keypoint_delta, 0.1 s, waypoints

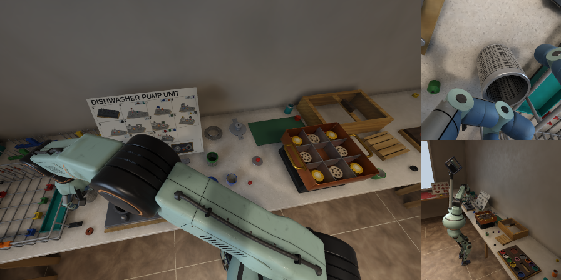R -470 615 191, -20 98 -4, -96 -20 -17, 67, tips 0 28 103, 48 28 152, -34 20 147. Base. Head -10 55. Camera 674, 0 82 57, 100 0 0

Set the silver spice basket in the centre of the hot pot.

R500502501495500499504501501t500499500i499499500m499501500 B500500500 E501500
